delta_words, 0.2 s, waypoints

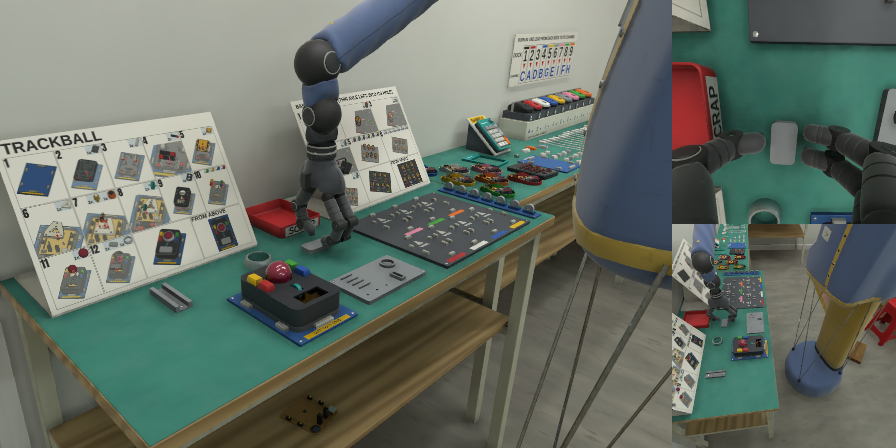R -20 468 1060, 1 100 0, 68 0 -73, 42, tips 0 -33 159, 15 31 160, -15 31 160. Camera 483, 1 38 92, 100 -3 0

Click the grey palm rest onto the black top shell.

R right 1 down 6 near 1 open 1t500499500i500501501m500501501
